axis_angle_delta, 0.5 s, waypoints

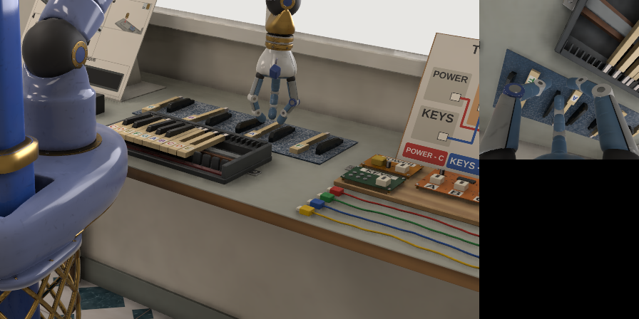R 467 -287 86, -6 1 -100, 28 96 -1, 29, tips 0 -23 147, 19 11 147, -19 11 147. Base. Camera -1140 -750 611, 89 29 -35, 33 -94 5

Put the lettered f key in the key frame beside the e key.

position: 8.0 -6.3 -2.0; rotation: -0.27 -0.90 -0.34 3.5; gripper: 2.9; thumb: 0.0 0.0 0.0; index: 0.0 0.0 0.0; middle: -0.1 0.1 0.1
